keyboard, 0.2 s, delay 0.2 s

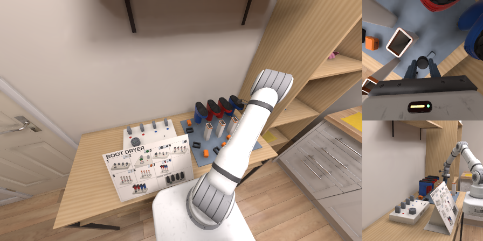R 450 662 606, -8 100 2, 45 2 89, 31. Base. Head -17 47. Camera 792, 0 73 68, 100 0 0

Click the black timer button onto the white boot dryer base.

> a31 r32 s5 e1 l1 x13
